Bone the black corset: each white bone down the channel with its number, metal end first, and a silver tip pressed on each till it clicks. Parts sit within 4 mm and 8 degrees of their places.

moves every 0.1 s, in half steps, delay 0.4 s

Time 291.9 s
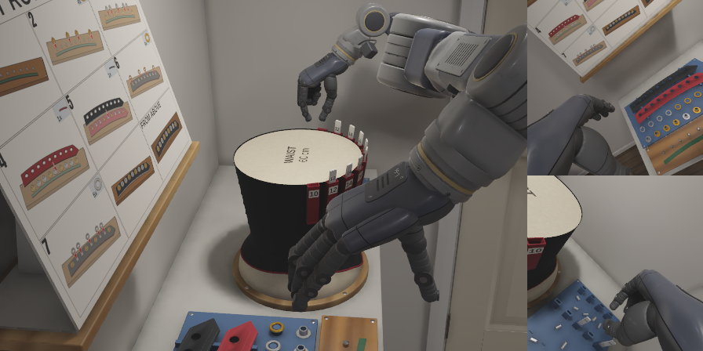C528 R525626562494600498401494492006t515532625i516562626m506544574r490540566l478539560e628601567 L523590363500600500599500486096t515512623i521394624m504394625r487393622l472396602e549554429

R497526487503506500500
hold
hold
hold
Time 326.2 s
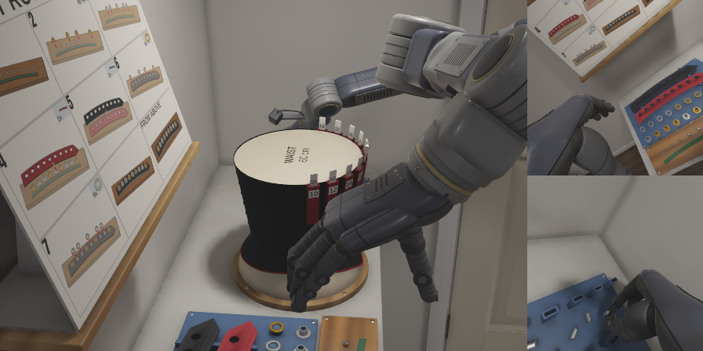C528 R514662574496600496458502591000t515537624i517554625m506544566r490540558l479540553e604599563 L523590363500600500599500486096t515512623i521394624m504394625r487393622l472396602e549554429

R553418423504468502500m500501499r499501499l500501499e537470516
R549420418505468503500e527468514
R545420413505470503500e513466513
R540422410504470505500e499468508
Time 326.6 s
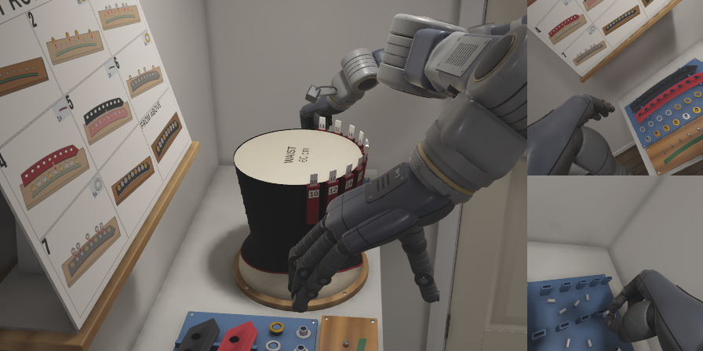C528 R526643560494600500439497579000t515537624i517554625m506544563r490541557l478541552e617594569 L523590363500600500599500486096t515512623i521394624m504394625r487393622l472396602e549554429

R536424408504468505500e487468506
R532424406504468505500e471466503
R526426403504468505500e457466502
R524428400504468505500e439464496
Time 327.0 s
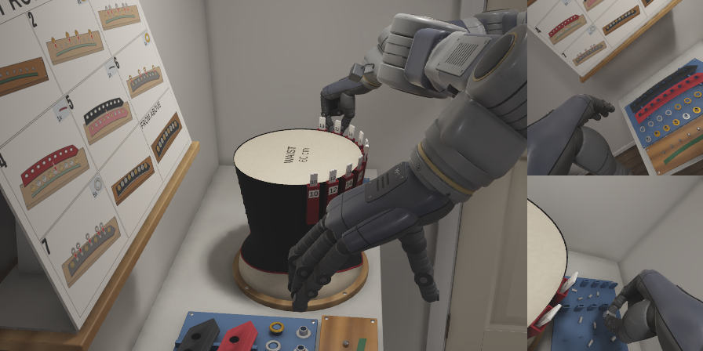C528 R536626543491600502422491563000t515537624i517554625m506545562r490542556l478542551e624587573 L523590363500600500599500486096t515512623i521394624m504394625r487393622l472396602e549554429

R523432398502468506500e433460491
R521446397502466506500
R518466397504462507500
R512494420501466507500
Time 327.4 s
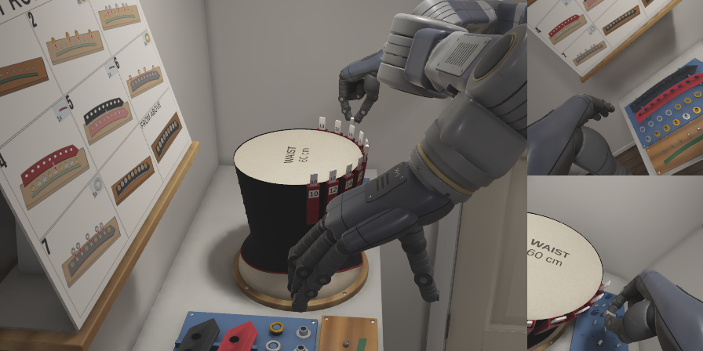C528 R542610523486599503410486542000t515537624i517554625m506545562r490542556l478542551e619580574 L523590363500600500599500486096t515512623i521394624m504394625r487393622l472396602e549554429

R503522459501480504500e488514495
R498530488500492503500e507516502
hold
R503502500
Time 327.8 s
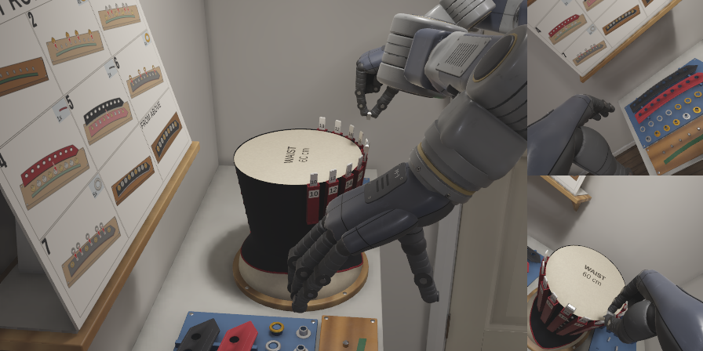C528 R546601501480598501403480517000t515537624i517554625m506545562r490542556l478542551e604573570 L523590363500600500599500486096t515512623i521394624m504394625r487393622l472396602e549554429

hold
hold
hold
hold
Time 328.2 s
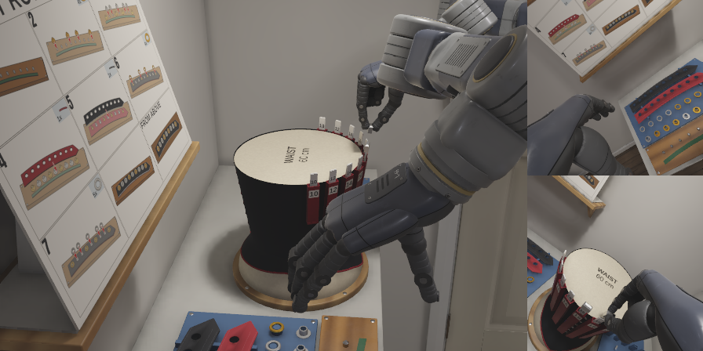C528 R545605498479598500403479511000t515537624i517554625m506545562r490542556l478542551e603575570 L523590363500600500599500486096t515512623i521394624m504394625r487393622l472396602e549554429

R501500502
hold
R503500500t503510497i501491497r500501499
hold
hold
